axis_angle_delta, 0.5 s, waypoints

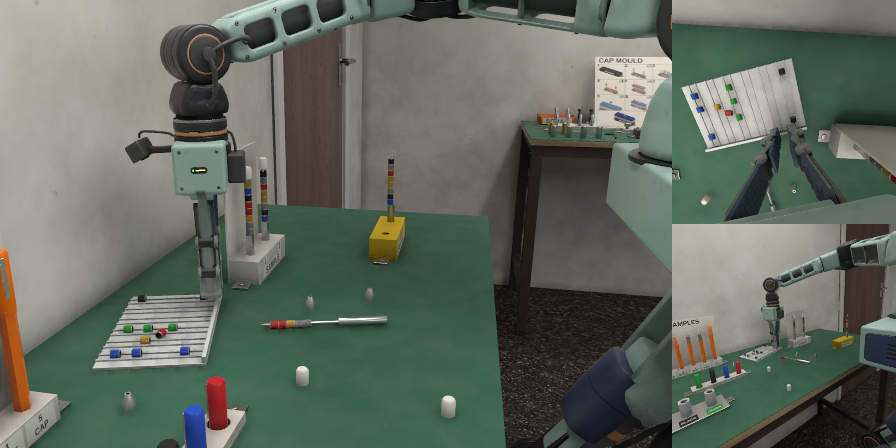R 595 17 42, -1 0 -100, 29 -96 0, 14. Base. Camera 298 717 340, 18 -94 -29, -98 -18 0

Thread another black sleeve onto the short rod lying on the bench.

position: 2.7 -1.3 -0.5; rotation: -0.46 -0.67 0.58 0.9
base: 0.0 0.0 0.0
